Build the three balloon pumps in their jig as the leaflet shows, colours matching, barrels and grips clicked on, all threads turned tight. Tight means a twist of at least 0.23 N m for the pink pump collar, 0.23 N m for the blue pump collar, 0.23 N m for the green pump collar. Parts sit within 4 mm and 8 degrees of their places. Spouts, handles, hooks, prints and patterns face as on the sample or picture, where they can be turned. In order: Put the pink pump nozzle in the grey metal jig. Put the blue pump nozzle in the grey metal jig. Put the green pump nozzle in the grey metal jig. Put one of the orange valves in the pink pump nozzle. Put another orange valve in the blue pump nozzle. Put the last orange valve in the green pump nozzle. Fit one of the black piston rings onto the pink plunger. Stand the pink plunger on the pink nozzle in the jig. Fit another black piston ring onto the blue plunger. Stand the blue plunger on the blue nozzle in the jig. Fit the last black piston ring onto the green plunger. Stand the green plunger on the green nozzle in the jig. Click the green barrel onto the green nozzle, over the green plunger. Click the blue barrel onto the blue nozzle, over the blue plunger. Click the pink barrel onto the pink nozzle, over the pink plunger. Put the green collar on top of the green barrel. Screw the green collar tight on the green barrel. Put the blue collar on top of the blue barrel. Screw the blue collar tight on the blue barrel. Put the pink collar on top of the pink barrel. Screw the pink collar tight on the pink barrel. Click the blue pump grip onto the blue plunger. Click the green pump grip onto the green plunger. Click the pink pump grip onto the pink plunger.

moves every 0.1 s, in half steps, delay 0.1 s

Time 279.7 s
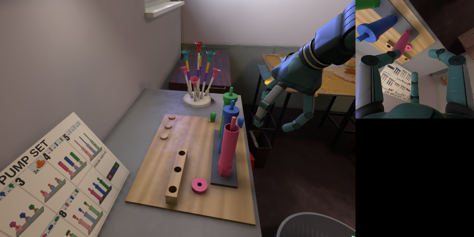C534 R559568341474596499510502401069t500457652i537521652m463521653e632546337

R533532406498476494500
R527540414502476485500
R522550424505478475500
R515560441506480473500
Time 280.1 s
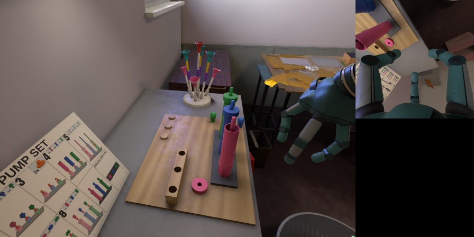C534 R565575323480598496527502404069t500457652i537521652m463521653e636547333

R512566458505480475500
R507554477505486482500
R503536491503492489500
R499518498
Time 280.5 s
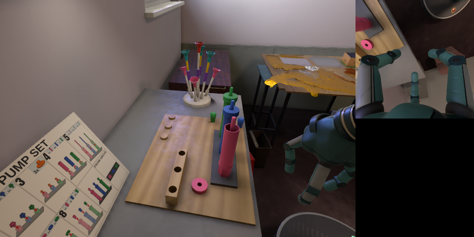C534 R569588313498600500540501408069t500457652i537521652m463521653e634545328

R501506502499498498500
hold
hold
hold
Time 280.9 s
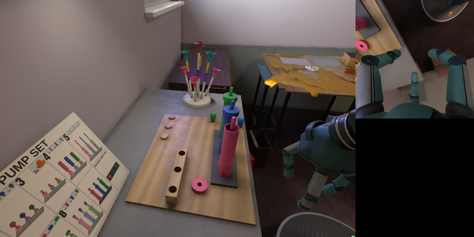C534 R569590313500600500542500409069t500457652i537521652m463521653e633544328

B507500500
B519500500
B532500500
B543500500
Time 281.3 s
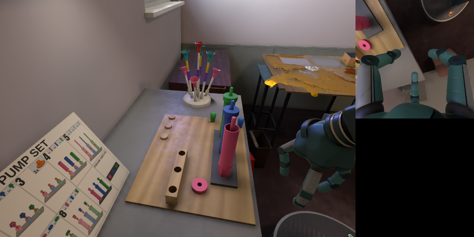C534 R566589315500600501541501409069t500457652i537521652m463521653e630545330

B553500500
R493502504 B559500500
B562500500
B562500499
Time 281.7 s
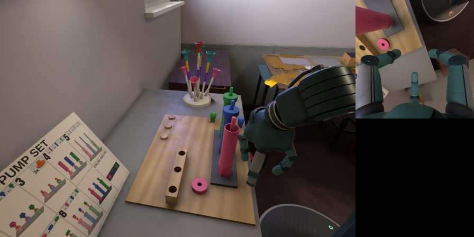C534 R544590328500600500541500409069t500457652i537521652m463521653e612545342

B560500499
B554500500
B545500500
B534500500
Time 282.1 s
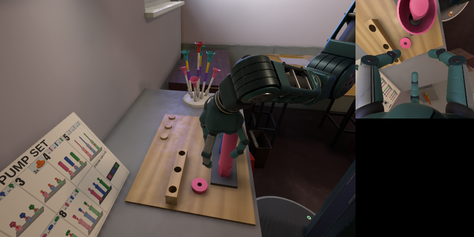C534 R523590342501600500541500409069t500457652i537521652m463521653e590544355

B522500500
B509500500
hold
hold
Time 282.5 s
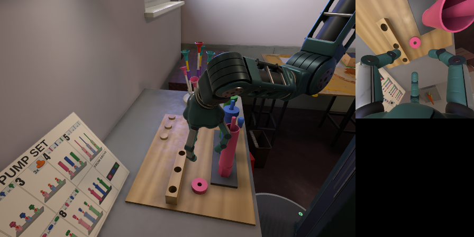C534 R516590346501600500541500409069t500457652i537521652m463521653e581544361

hold
hold
hold
hold
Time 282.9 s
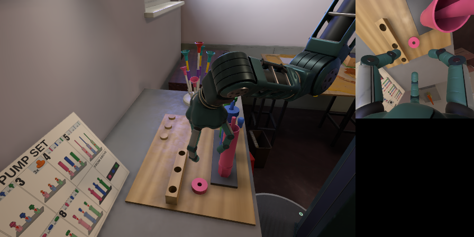C534 R517590346500600500541500409069t500457652i537521652m463521653e581544361

hold
hold
hold
R498514501
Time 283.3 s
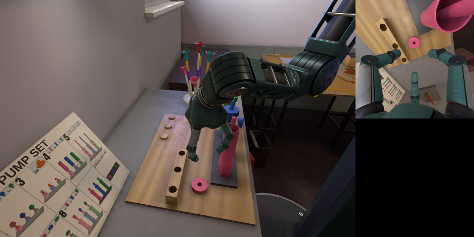C534 R517590346500600500541500409069t500457652i537521652m463521653e581544361

R494530502
R494554502
R498572501
R500586500
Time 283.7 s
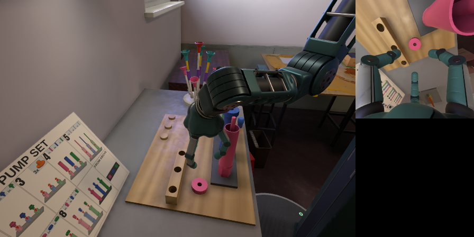C534 R516601346501600500541500409069t500457652i537521652m463521653e581545361

R500592500
R500586500
R500574500
R498550501
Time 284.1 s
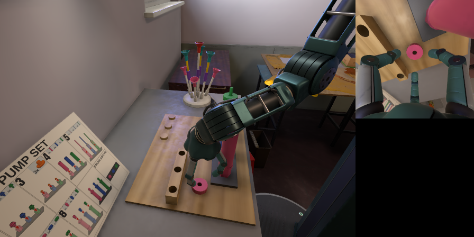C534 R516618346501600500541500409069t500457652i537521652m463521653e580544361

R500530500
R500514500
R500504500
hold
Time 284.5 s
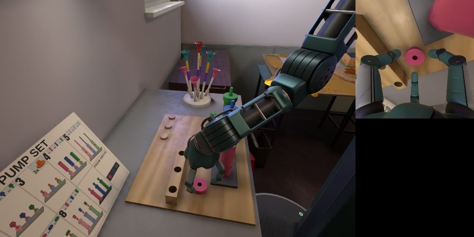C534 R516624346500600500541500409069t500457652i537521652m463521653e577542359

hold
R499512498t500505500i496498500m504497500
R499522498501502502500
R499524498i496498500
R499522498t500505500i496498500m505497500
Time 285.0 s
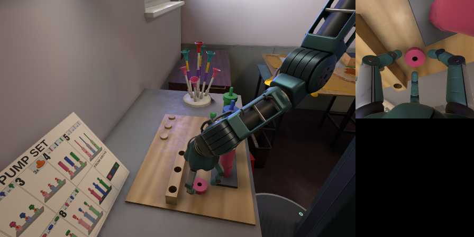C534 R516627346500600500541501409062t500461652i534520652m466520653e576541358

R499518498t500505500i496498500m505497500
R500512500t500505500i496498500
Rt500505500i496498500m505497500
R500500500t500505500i496498500m505497500
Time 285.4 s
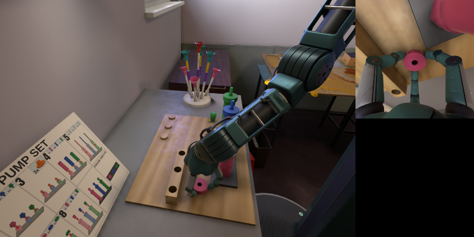C534 R516630346500600500541501409052t500466652i530518652m471517653e574539357

Rt500505500i496498500
Rt500503499i496497499m505497498
R500498500t500510496i486492495m514492494
R501486502t500518493i477487490m523487489
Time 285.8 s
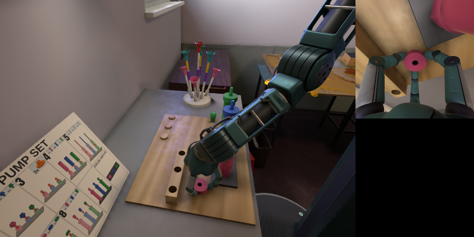C534 R516630346499600500541501409047t500469653i529517653m473515653e574540357

R501468502t500520492i475486488m524486488
R500444500
R500424500
R499410503
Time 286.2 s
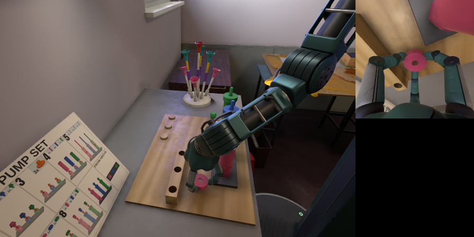C534 R516623346499600500540501409044t500470652i528516652m475515652e578542359

R497402505
R494400508500502500500
R493400511499504498500
R488402514499504498500
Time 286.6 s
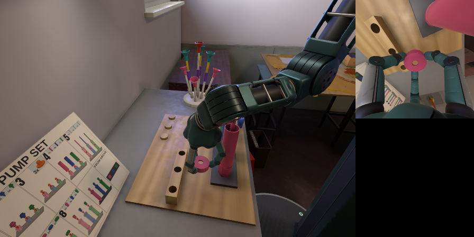C534 R515602346499600500540500408044t500470652i528516652m475515652e581545361

R483410518
R476430524
R472450530
R476474529
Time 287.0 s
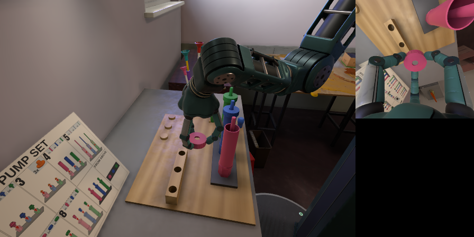C534 R512584350499600499538500408044t500470652i528516652m475515652e577542362

R481490521
R489498512
hold
hold
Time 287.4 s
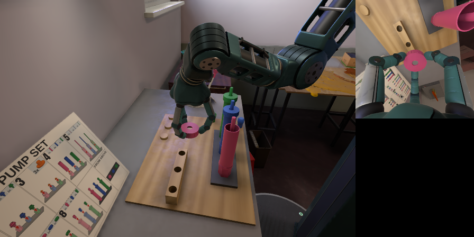C534 R507580355500600500538500408044t500470652i528516652m475515652e573541363

hold
B497500500
B488500500
B475500500
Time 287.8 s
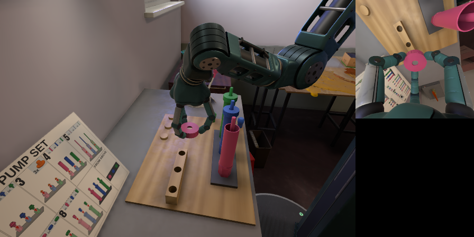C534 R508580355500600500538500408044t500470652i528516652m475515652e573541362

R507498496 B462500500
B452500500
B444500500
B439500500
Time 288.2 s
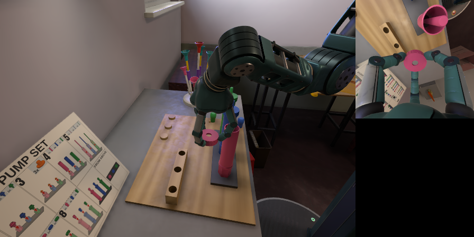C534 R526580343500600500538500408044t500470652i528516652m475515652e591541351

B437500500
B438500500
B443500500
B450500500
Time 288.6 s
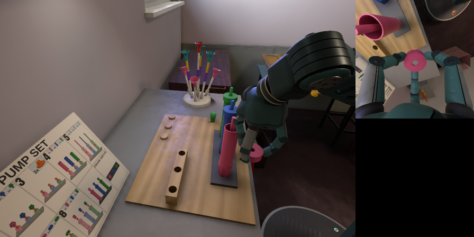C534 R546580331500600500538500408044t500470652i528516652m475515652e609541340

B459500500
B470500500
B484500500
hold
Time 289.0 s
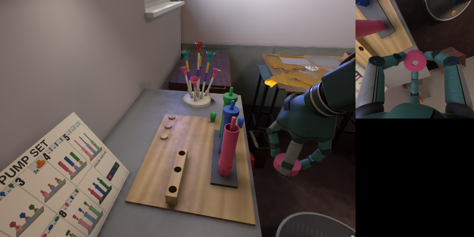C534 R561580321499600500538500408044t500470652i528516652m475515652e625541330

hold
Ri476485488m523487489
hold
hold
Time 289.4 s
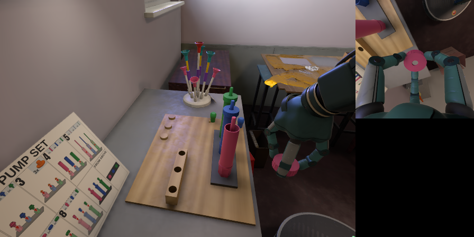C534 R559581322500600500538500408044t500470652i527516652m475515652e626541330

hold
hold
hold
hold
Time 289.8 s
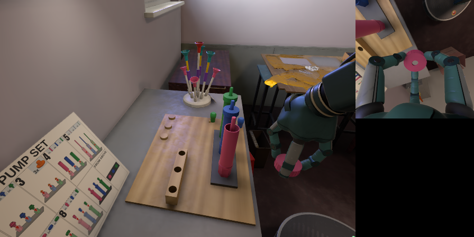C534 R560580322499600500538500408044t500470652i527516652m475515652e626541330

R499486503i476485488m523488489
R497470505500502500500i476485488
R491458518i476485488
R485454532500504500500i476485488
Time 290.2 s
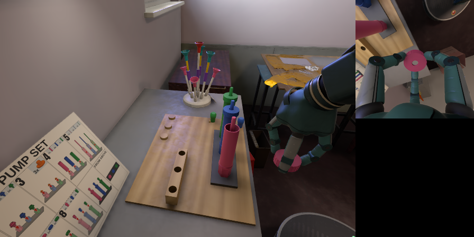C534 R559576323500600500538500407044t500470652i527516652m475515652e624540330

R472456551500504500500i476485488
R460464567500504500500i476485488
R456474579499506498500i476485488m523488489
R455482583502506499500i476485488m523488489
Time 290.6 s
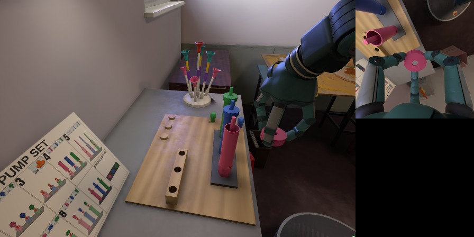C534 R552567335500600500535500406044t500470652i527516652m475515652e618537333

R453488584502504499500i476485488m523488489
R454492582500504500500i476485488m523488489
R462496571501504502500i476485488m523488489
R470500558501504502500i476484488m523488489
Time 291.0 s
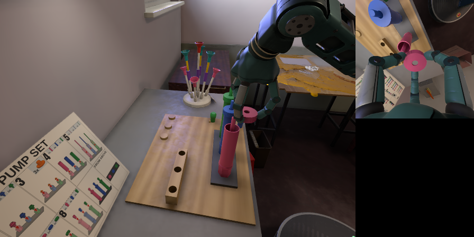C534 R542565352501600500531499405044t500470652i527516652m475515652e609531341

R481506533i476484488m523488489
R492512513i476484488m523488489
R499510503i476484488m523488489
Ri476484488m523488489
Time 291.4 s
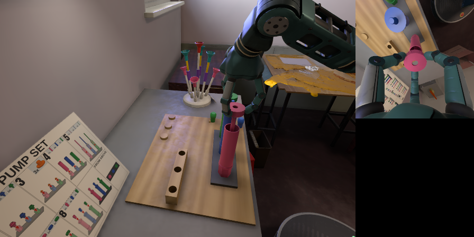C534 R538567359500600500530500405044t500470652i527516652m475515652e607528345

Ri476484488m523488489
Ri476484488m523488489
R500502500i476484488m523488489
Ri476484487m523488489
Ri476484487m523488489
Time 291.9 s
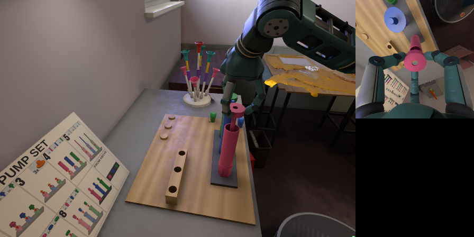C534 R538567359500600500530500405044t500470652i527516652m475515652e607528344

Ri476484487m523488489
R501504497i477484488m523488489
R501512496499500498500i477484488m523488489
R499520496i477484488m523488489
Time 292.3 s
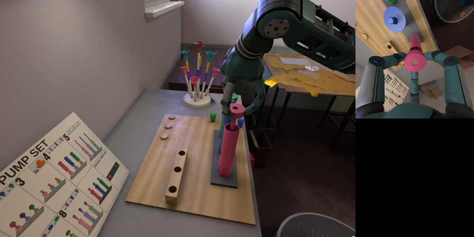C534 R538568358500600500530500405044t500470652i527516652m475515652e607529344

R499522498i477484488m523488489
R500524500i477484488m523488489
R500520500i477484488m523488489
R500516500i477484488m523488489
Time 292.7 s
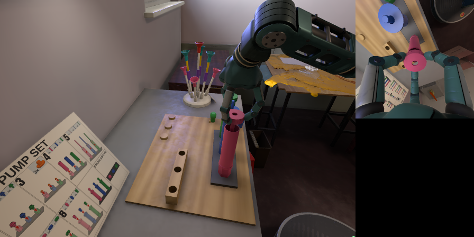C534 R538572358501600500530499405044t500470652i527516652m475515652e607529344

R500512500i477484488m523488489
R500508500i477484488m523488489
Ri477484488m523488489
Ri477484488m523488489
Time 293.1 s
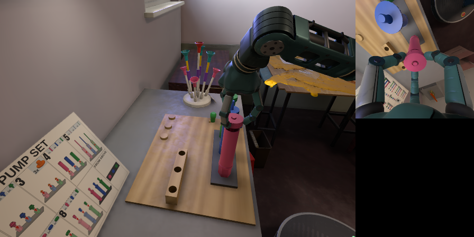C534 R538575358501600500530499405044t500470652i527516652m475515652e608530344

Ri477484488m523488489
Ri477484488m523488489
R500504500500492500500t500516494i481486491m519490492
R500512500500478500500t500513495i483487492m517492493
R500518500500468500500t500512496i485489493m515493494
